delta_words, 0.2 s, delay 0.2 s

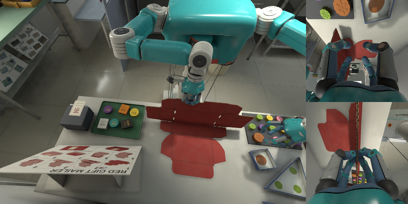R 131 530 327, -3 98 -18, 79 13 60, 0, tips 0 -6 120, 8 0 121, 0 8 121, -8 0 120. L 437 581 187, -40 91 6, 54 29 -79, 40, tips 0 27 123, 27 0 123, 0 -26 123, -27 0 123. Base. Camera 732, -3 85 52, 100 4 0

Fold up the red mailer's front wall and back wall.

R right 4 away 25 tipnear 15 tipleft 2 close 1t500525479i467500467m499465465r533500467 L right 0 tipaway 0 open 1t500500500i501500501m500500500r500500500
